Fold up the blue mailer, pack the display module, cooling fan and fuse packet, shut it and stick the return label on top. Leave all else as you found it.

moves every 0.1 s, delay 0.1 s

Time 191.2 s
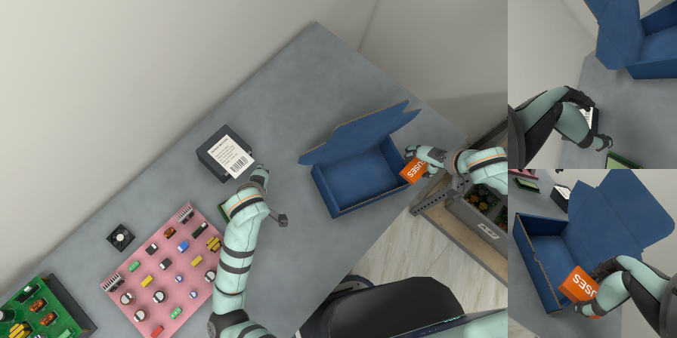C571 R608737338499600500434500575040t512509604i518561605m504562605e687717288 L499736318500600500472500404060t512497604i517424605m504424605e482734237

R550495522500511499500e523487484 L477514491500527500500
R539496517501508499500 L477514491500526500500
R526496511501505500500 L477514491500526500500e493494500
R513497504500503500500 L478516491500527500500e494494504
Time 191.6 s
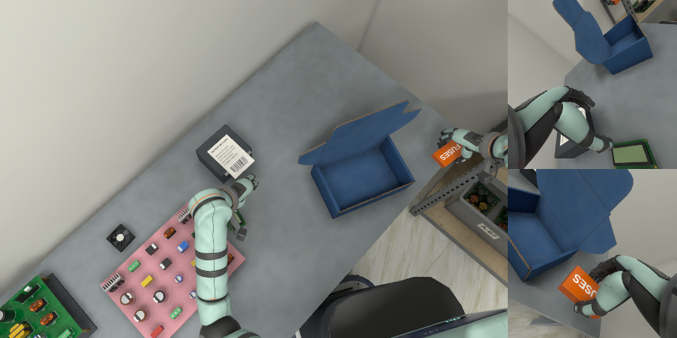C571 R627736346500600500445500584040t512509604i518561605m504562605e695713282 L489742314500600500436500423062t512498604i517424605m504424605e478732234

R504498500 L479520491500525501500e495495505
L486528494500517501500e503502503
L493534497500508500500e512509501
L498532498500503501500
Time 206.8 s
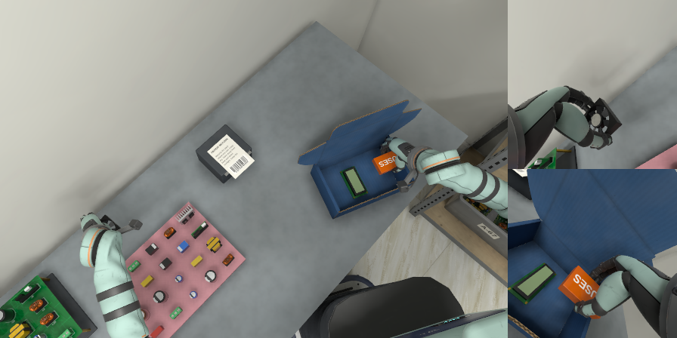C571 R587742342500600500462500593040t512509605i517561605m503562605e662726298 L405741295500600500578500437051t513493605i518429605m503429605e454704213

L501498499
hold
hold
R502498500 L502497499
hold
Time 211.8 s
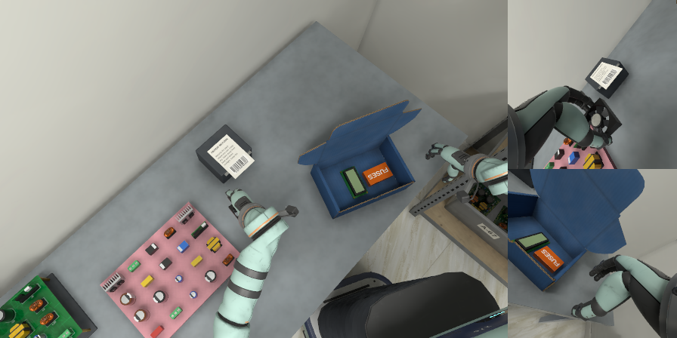C571 R618740335498600500459500591058t513504605i518574606m503575606e692725299 L492740309499600500562501422051t513493605i518429605m503429605e483717220

hold
hold
hold
hold
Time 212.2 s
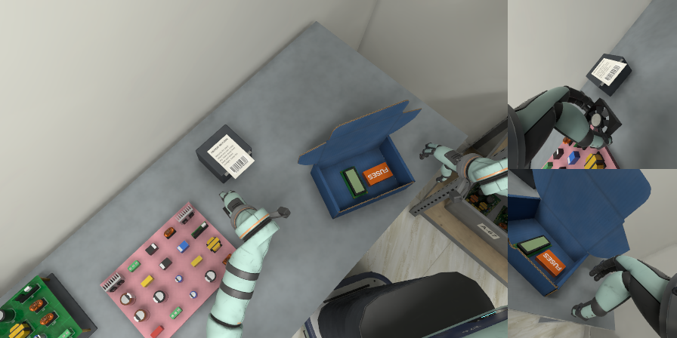C571 R613739335500600500459500591058t513504605i518574606m503575606e692725298 L488742308501600500562500422051t513493605i518429605m503429605e483717220

hold
hold
hold
hold
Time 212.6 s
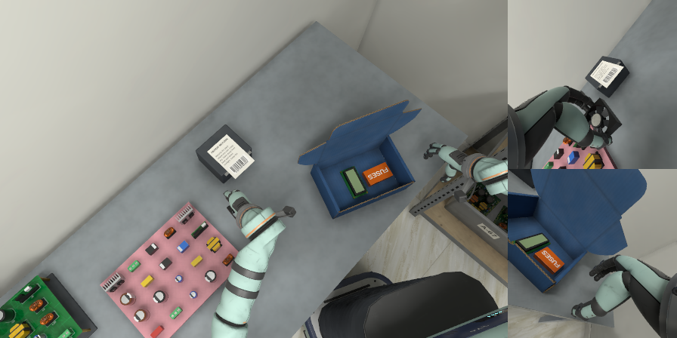C571 R615739335500600500459500591058t513504605i518574606m503575606e692725298 L489742308500600500562500422051t513493605i518429605m503429605e483717220

L511499498500501500500
L527498497500503500500
L542497497500504500500
L552498497500505500500
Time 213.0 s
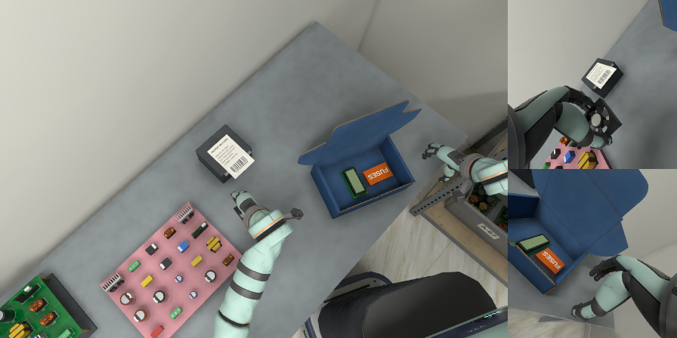C571 R615739335500600500459500591058t513504605i518574606m503575606e692725298 L497742308500600500560500420051t513493605i518429605m503429605e484719221

L556499498500506500500
L557499501500507500500
L556499508500507499500
L554498516500507499500
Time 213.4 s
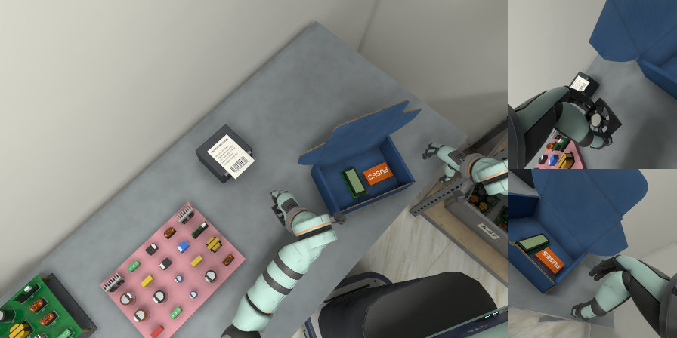C571 R615739335500600500459500591058t513504605i518574606m503575606e692725299 L524742309500600500551500414051t513493605i518429605m503429605e494726234

L552499524500507500500
L550499529500506500500
L547498531500506499500
L542498530500506499500
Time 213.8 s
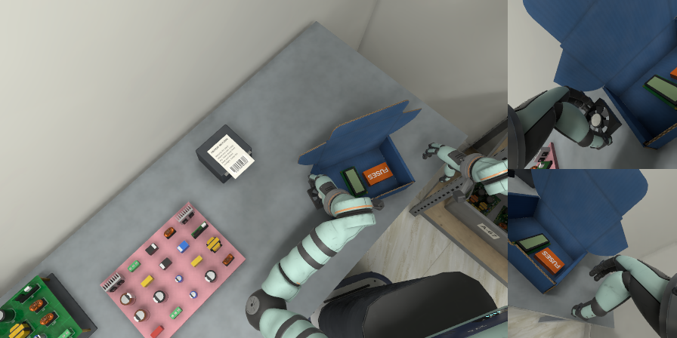C571 R615739335500600500459500591058t513504605i518574606m503575606e692725299 L544742320500600500543500410051t513493605i518429605m503429605e504728248

L532499524501505499500
L522499516501503499500
L510498507
L502498501501501500500
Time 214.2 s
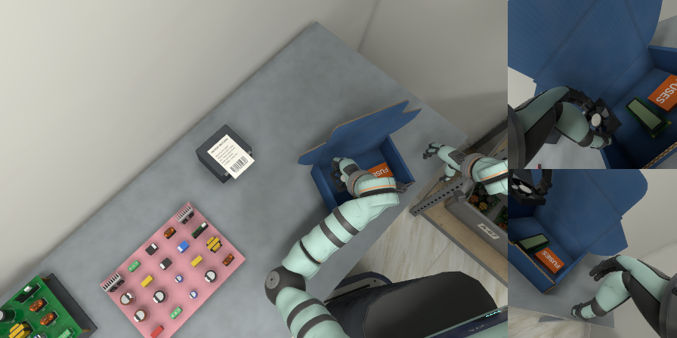C571 R615739335500600500459500591058t513504605i518574606m503575606e692725298 L557742329500600500538500408051t513493605i518429605m503429605e515726260

hold
hold
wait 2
L499499499
L498499498
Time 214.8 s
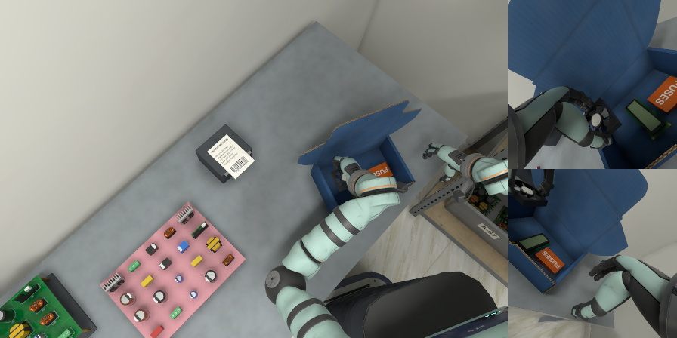C571 R615739335500600500459500591058t513504605i518574606m503575606e692725298 L557742330500600500537500407051t513493605i518429605m503429605e515726260

hold
hold
hold
L500510499
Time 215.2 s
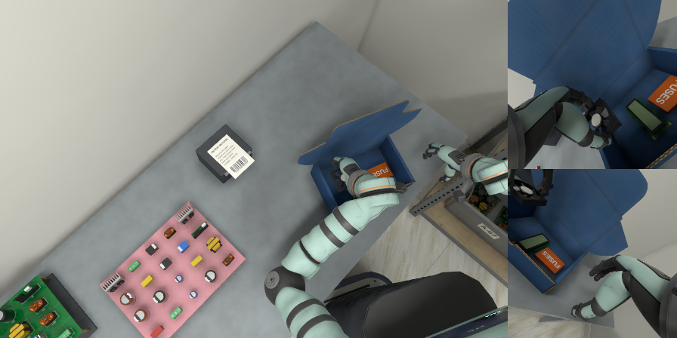C571 R615739335500600500459500591058t513504605i518574606m503575606e692725298 L557742329500600500537500407051t513493605i518429605m503429605e515726260

L500523499
L500533499e495503493
L501538499e496503493
L501534499
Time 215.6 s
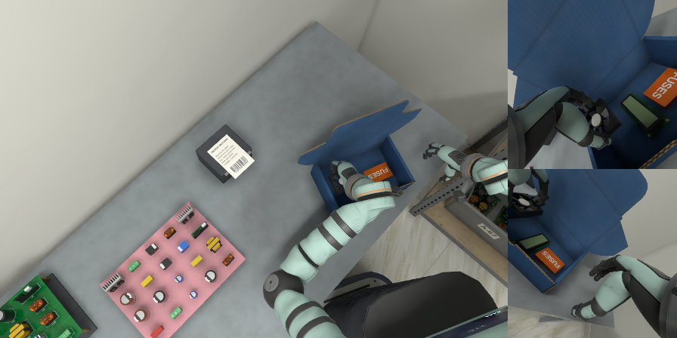C571 R615739335500600500459500591058t513504605i518574606m503575606e692725298 L557754330500600500537500407051t513493605i518429605m503429605e513728256

L500527499
L500519499
L500513499
L500510499
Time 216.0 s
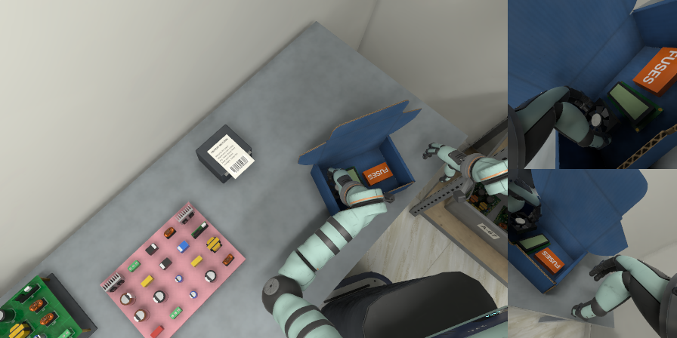C571 R615739335500600500459500591058t513504605i518574606m503575606e692725298 L557766330500600500537500407051t513493605i518429605m503429605e513730254

L500509499
hold
L499500499
hold
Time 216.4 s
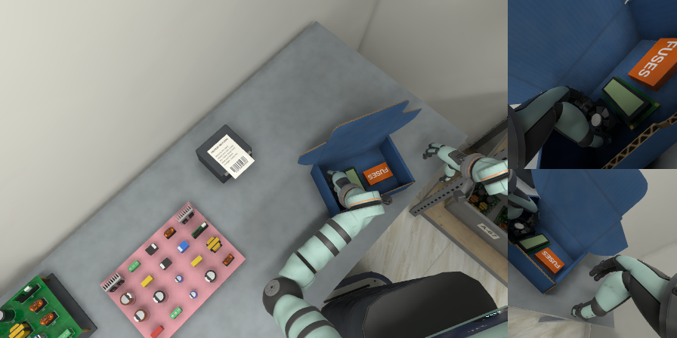C571 R615739335500600500459500591058t513504605i518574606m503575606e692725298 L557769330500600500537500407051t513493605i518429605m503429605e514730254

hold
R494488500502500501500t500503500i500499500m500497500 L500498499t500491499i499505500m501503499
R487476502504500502500t500505500i500493500m500495500 L500497499t500497500i500502500m500501500
R480464503506501502500i500491500 L500496499t500501500i500499500m500499500
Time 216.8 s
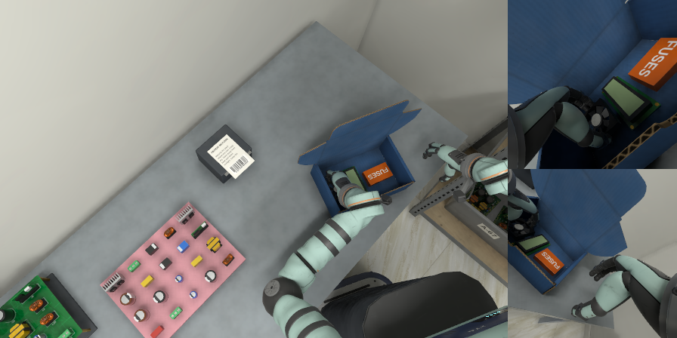C571 R613736335499600502459498591056t513505605i518574606m503573606e689724301 L557769330500600500537500407052t513493604i518429605m504429605e514730254

R474455504508501503500t500505500i500497500m500495500 L499493499t500501500i500499500m500499500
R472450505509501504500t500504500i500497500m500495500 L499483499t500502500i500498500m500498500
R472448505508501504500t500504500 L500472498t500502500i500497500m500497500e499494507
R472448505508501504500i500496500m500499500 L501459498499500500500t500506500i500493500m500494500e500492510
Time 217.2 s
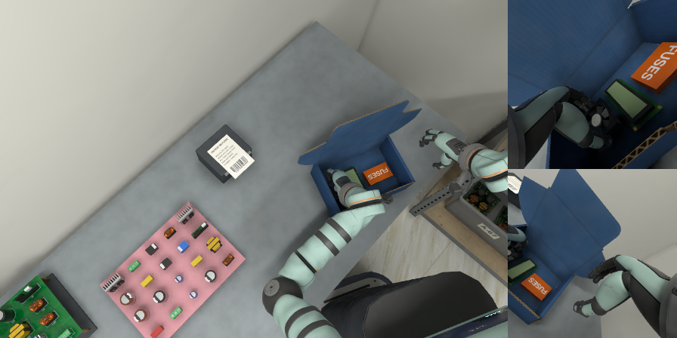C571 R602717339494599514461485591044t513511605i518567606m503567606e675715314 L557764330500600500537500407056t513495604i518427605m503427605e513729255

R471449505509501504500t500501500i500499500m500499500 L500451499t500507500i500492500m500493500e502491512
R469452509510500504500t500501500 L500457497500505502500e498491510
R467458515510501504500 L500467494501510503500m500497500
R465473524510501504500 L500481492502514504500
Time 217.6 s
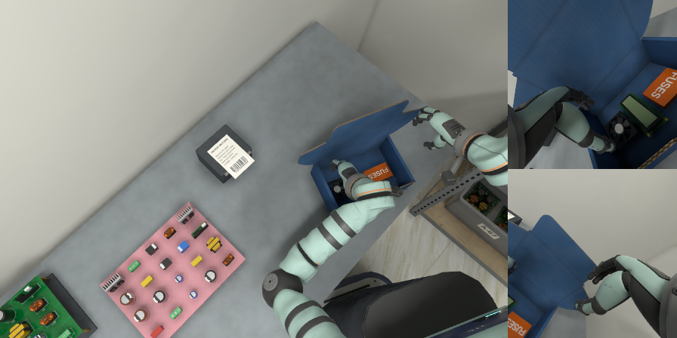C571 R589696343489596527463471588041t513512605i518565606m503566606e659703323 L557746329499600500532501405070t513502604i518419605m503420605e512725259

R465487531509501504500 L499492491502517506500
R472495528507500503500 L499497489502521507500
R482498520506500502500 L500499487503524508500
R492499510 L500500485503525508500
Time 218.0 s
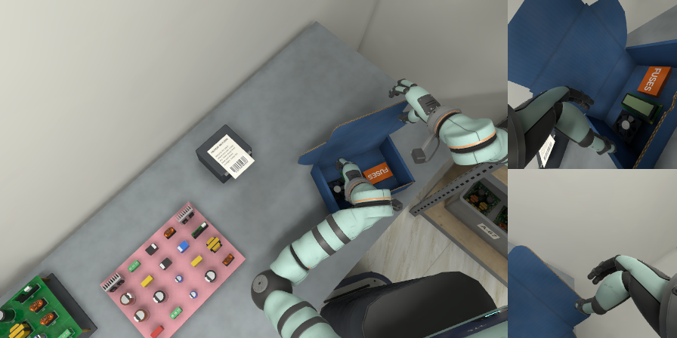C571 R575690356485592537465460585041t513513605i518566606m503566606e652699324 L556743325490599506504506400071t513503604i518419605m503419605e504722255

L500500485502526508500
L500500485502527509500
R501499499 L499500486503527509500
L499501486503526508500
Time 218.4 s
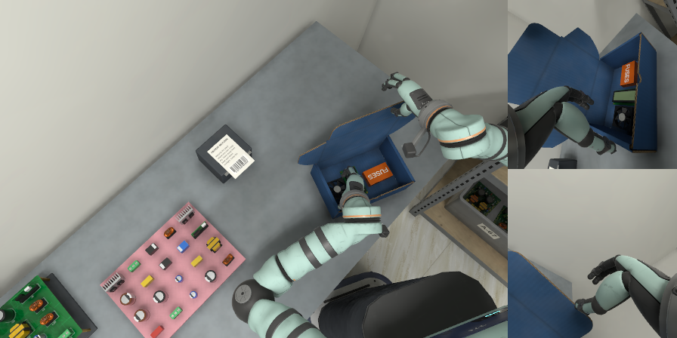C571 R573690357485591539466458584041t513513605i518566606m503566606e651699324 L556743319480597516463508407071t513503604i518419605m503419605e494717250

L499501486502526508500
L499500486502526508500
L499500486503526508500
L499500487502522507500
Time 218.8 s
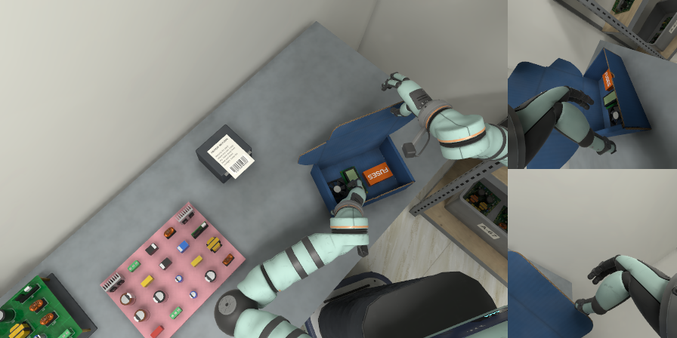C571 R573690358485591539466458584041t513513605i518566606m503566606e651699324 L555744314477593529429505430071t513503604i518419605m503419605e486710244

L499499490501517506500
L500499495501510504500
hold
L501499499
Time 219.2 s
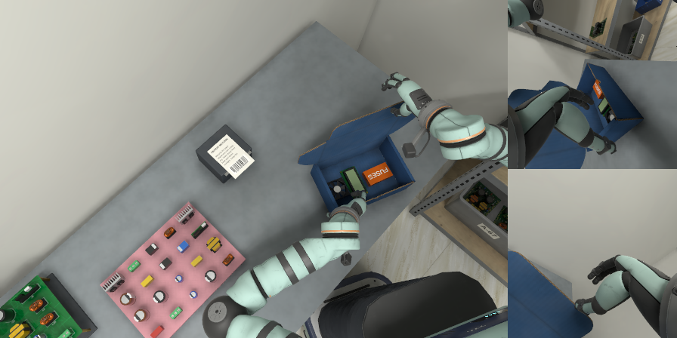C571 R573690358485591539466458584041t513513605i518566606m503566606e652699324 L555744311477590536415500447071t513503604i518419605m503419605e484707243

hold
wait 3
R500498498 L502499499
hold
hold
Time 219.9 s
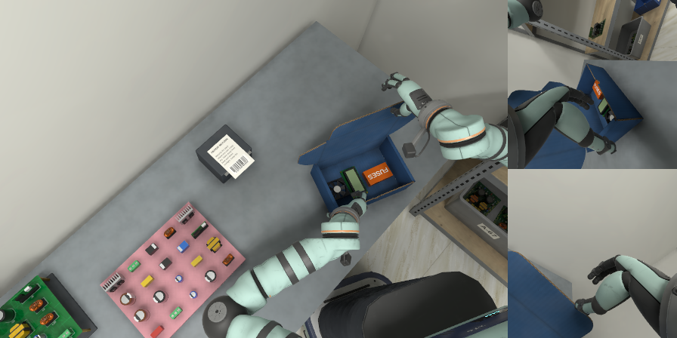C571 R573690357485591539466458584041t513513605i518566606m503566606e651699324 L555744310477591536415500447071t513503604i518419605m503419605e484707243

hold
R501504499t500505500i500494500m500494500 L499504502t500494500i500507500m500506500
R502509499 L497510504t500489500i500513500m500512500
R502511498500500501500t500505500 L497513505t500488500i500513500m500512500
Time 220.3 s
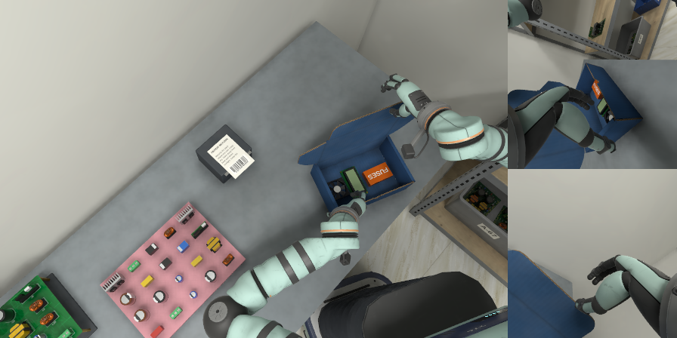C571 R573692357485591539466458584033t513516605i518562606m503562606e652701324 L554747311477591536415500447060t513498605i518425605m503425605e484708243

R502512498t500502499i500497499m500498499 L497514506t500489500i500513500m500512500
R502513499t500506499i500495499m500497499 L497515506500501500500t500489500i500506500m500510500
R501512499t499500500i500499500m500499500 L497515505t500491500i500505500m500505500
R501512498t500503500i500498500m500499500 L497513504t500497500i500504500m500504500
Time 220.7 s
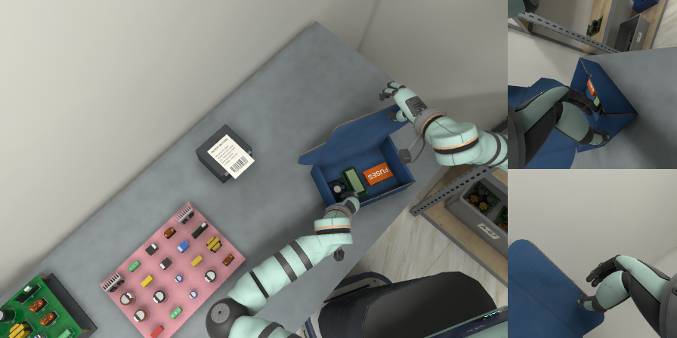C571 R573699357484591539466458584025t513520604i518557605m503558605e654704322 L552754314478591536415500447035t513485605i518436605m503437605e485711242

R501509498t500499500i500503500m500501500 L497511504t500497500
R502505499i500502500 L499506502m500502500
hold
L501498499t500497499i500502500m500501500
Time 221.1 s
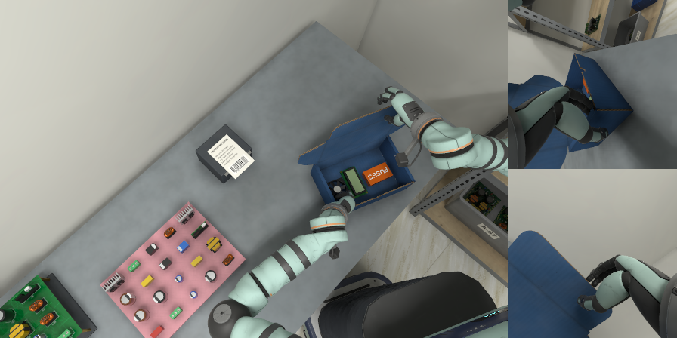C571 R574702357484591539466458584028t513519604i518559605m503559605e655706322 L552758316478591536415500447029t513482604i518440605m504440605e486712241

Lt500499500i500500501m500500501
Li500499500m500499500
Lt500501500i500499500
Rt500504500i500495500m500495500 Lt500495500i500506500m500506500
Li500505500m500505500
Ri500495500m500495500 Li500506500m500505500
Rt500503500i500495500m500495500 Lt500496500i500506500m500506500
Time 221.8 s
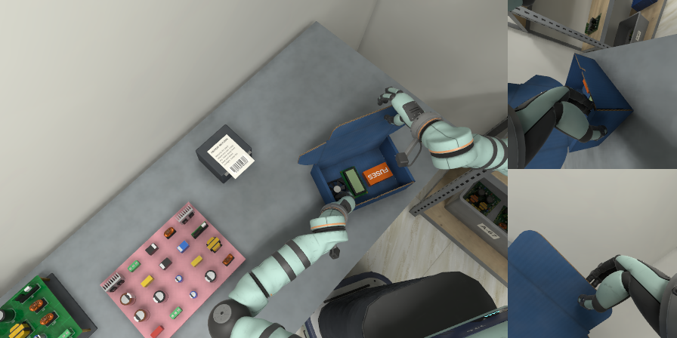C571 R574702357484591539466458584020t513522604i518555605m503555605e655706322 L552758316478591536415500447021t513477604i518444606m504444605e486712241

Ri500495500m500495500 Lt500496500i500506500
Rt500503501i500495500m500495500 Li500506500m500505500
Ri500495500m500495500 Lt500496500i500506500m500506500
Rt500504500i500495500m500495500 Lt500496500i500506500m500506500
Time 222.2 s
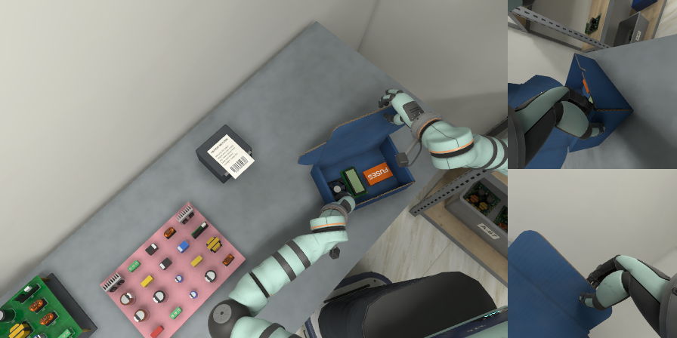C571 R574702357484591539466458584012t513525604i518550605m503550605e655706322 L552758316478591536415500447011t513473604i518451606m504449606e486712241

Rt500506500i500495500m500495500 Lt500496500i500507499m500501499
Rt500506500i500494500m500495500 Lt500494498i500505498m500502498
Rt500505500m500496500 Lt501484494i499510495m500506497
Rt500501499i500497499m500499499 Lt503475489i498515492m500509496
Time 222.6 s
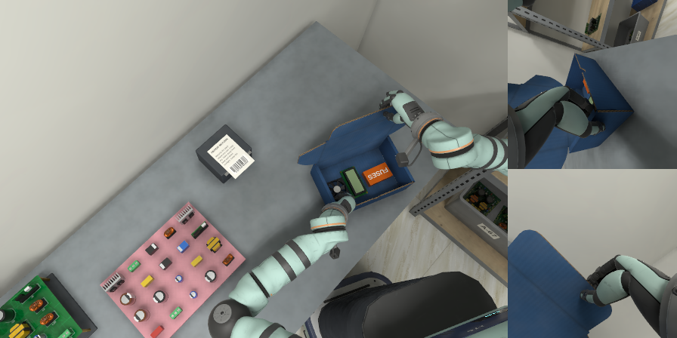C571 R574702357484591539466458584002t513530605i518545606m503544606e655706322 L552757316478591536415500447007t513472605i518454606m503451605e486712241

Rt501511496i499492496m500497498 Lt503474488i498516492m501509496
Rt502521491i499486493m500495496 Li498517492m501510496
Rt503529486i498484491m501492496
Ri500486492m501494497
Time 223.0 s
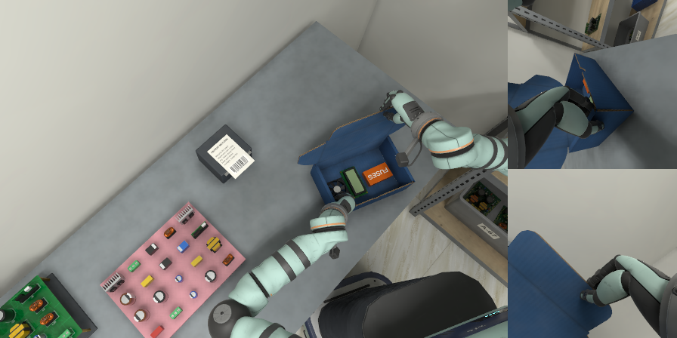C571 R574702357484591539466458584000t512529605i515541605m503541604e655706322 L552758316478591536415500447004t513470604i519455605m504452605e486712241

R502499498503499501500t504528487 Lt504475488
R503499494506499502500t503526488m500493496
R504500491508500503500t503524488m500492495
R504501489508500504500e510506497
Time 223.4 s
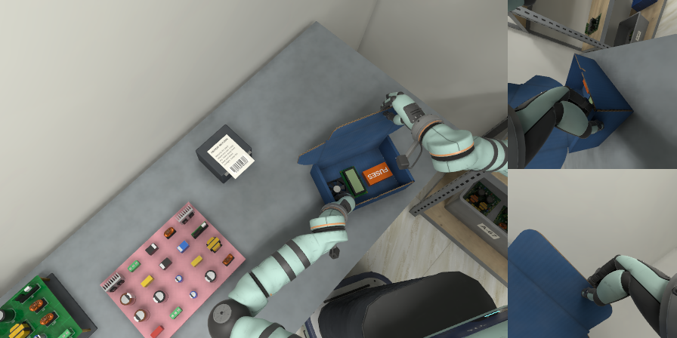C571 R574702356482588544467453581000t513532604i517542605m505543605e658708321 L552758316478591536415500447004t513470604i518455605m504452605e486712241

R504502489508500504500e511506497
R505504490509500504500e510507496
R505505490510500504500e511508495
R505507490510500504500t503522490i499483492m499490495e511509494
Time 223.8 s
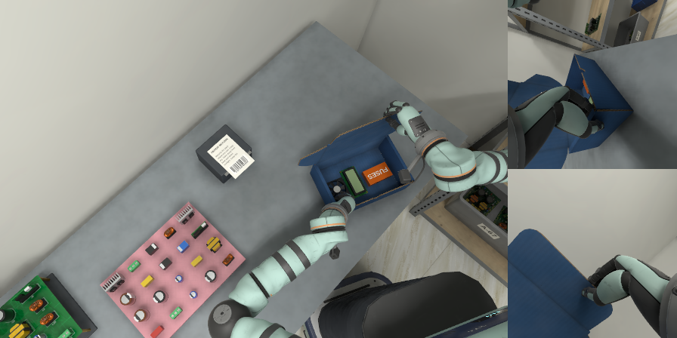C571 R576703352477580555470440574000t513533603i517543605m506544605e662711319 L552758316478591536415500447004t513470604i518455605m504452606e486712241

R505512489512500505500e513510492
R505517488514500506500m498489494e515512491
R504522490516500506500t503520491i498482491m497487493e515512490
R502527495517500506500t502520490m496491495e513511491
